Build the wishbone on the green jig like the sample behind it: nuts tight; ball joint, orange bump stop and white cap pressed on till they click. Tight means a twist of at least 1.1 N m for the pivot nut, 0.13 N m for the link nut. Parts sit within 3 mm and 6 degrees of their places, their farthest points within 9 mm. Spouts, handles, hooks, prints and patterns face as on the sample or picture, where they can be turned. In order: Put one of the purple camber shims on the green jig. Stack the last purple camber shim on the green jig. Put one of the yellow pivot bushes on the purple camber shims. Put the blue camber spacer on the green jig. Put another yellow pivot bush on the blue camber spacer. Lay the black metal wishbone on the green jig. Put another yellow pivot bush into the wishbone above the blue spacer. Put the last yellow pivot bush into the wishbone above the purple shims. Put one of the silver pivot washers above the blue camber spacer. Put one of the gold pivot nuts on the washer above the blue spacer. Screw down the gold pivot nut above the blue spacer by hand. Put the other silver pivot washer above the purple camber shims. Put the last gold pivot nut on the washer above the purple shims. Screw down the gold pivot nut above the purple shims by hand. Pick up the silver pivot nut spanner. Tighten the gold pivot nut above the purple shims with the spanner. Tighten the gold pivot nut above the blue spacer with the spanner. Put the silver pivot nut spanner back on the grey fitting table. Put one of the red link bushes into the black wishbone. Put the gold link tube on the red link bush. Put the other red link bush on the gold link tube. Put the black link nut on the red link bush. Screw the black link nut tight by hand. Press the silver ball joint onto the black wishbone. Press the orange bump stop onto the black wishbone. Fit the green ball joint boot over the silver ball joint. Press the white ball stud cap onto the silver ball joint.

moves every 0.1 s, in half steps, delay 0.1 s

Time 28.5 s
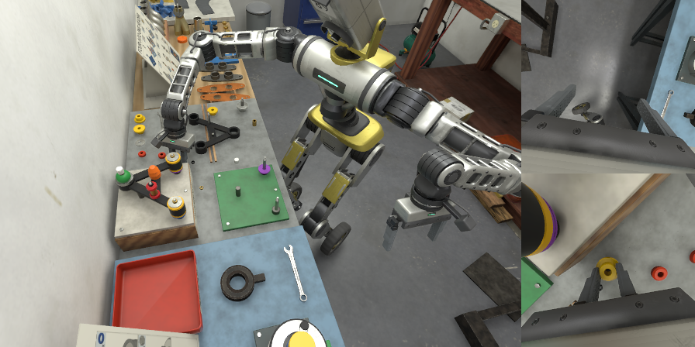C551 R435700425495598483404500530028e453632504 L592661330506597475403500478110e655632361

R576450497
R588462495
R594472494
R596474494
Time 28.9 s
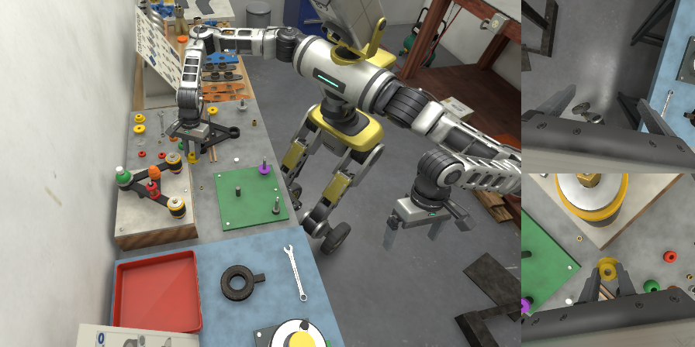C551 R452690424494598483405499530028e453629505 L593661330506597475403500478110e655632361

R596476494
R596476494
R596476494
R596476494
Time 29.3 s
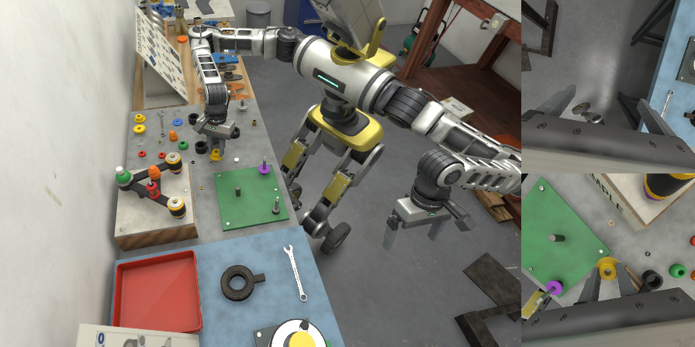C551 R473685423494598483405499530028e453628499 L592661330506597475403500478110e655632361

R596476494e498482446
R596478496
R594482496
R590490495
